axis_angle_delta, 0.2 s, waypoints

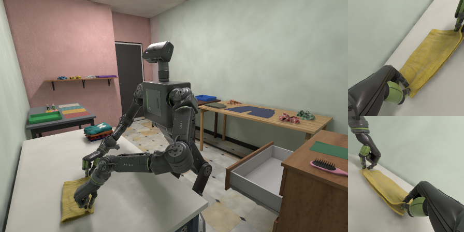R 479 -97 813, 42 35 -84, 82 25 52, 0, tips 15 42 125, 16 55 126, 6 45 63, -10 43 56, -22 42 51. L 521 148 812, 1 0 -100, -91 41 -1, 0, tips 15 -42 123, 16 -57 124, 6 -45 63, -10 -43 56, -22 -42 51. Base. Camera 566 848 1370, -56 -78 -27, -81 59 -2

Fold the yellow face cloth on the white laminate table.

right position: -0.1 0.0 -0.4; rotation: -0.02 -0.95 0.31 2.5; thumb: 0.5 3.9 -2.3; index: 0.9 -4.1 -2.6; middle: 0.0 -0.1 0.1; ring: 0.0 0.0 0.0; little: 0.1 -0.1 0.1
left position: 0.0 0.0 -0.5; rotation: -0.59 0.09 -0.80 0.1; thumb: 0.5 -3.1 -1.7; index: 0.6 3.2 -1.8; middle: 0.0 0.0 0.0; ring: 0.0 0.0 0.0; little: 0.1 0.0 0.0
base: 0.0 0.1 0.0
